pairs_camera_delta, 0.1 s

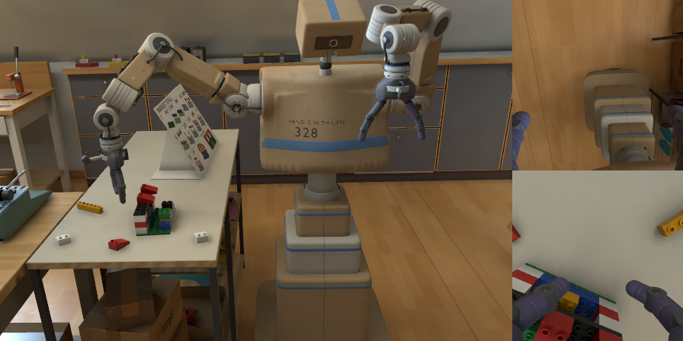R -402 69 1392, 4 93 38, -46 -32 83, 54, tips 0 -36 146, 0 35 147. L 341 -89 1186, 3 93 38, -100 2 4, 126, tips 0 75 146, 0 -74 147. Base. Camera 666, -3 -93 -38

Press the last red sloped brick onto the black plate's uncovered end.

R: position x=-8 y=+12 z=+7 rotation rx=+0.0 ry=-3.0 rz=-0.5 grip=+1 thumb thumb_x=+0 thumb_y=+0 thumb_z=+0 index index_x=+0 index_y=+0 index_z=+1 | L: position x=+1 y=+0 z=+0 | base forward=+0 left=+0 turn_left=+0.0
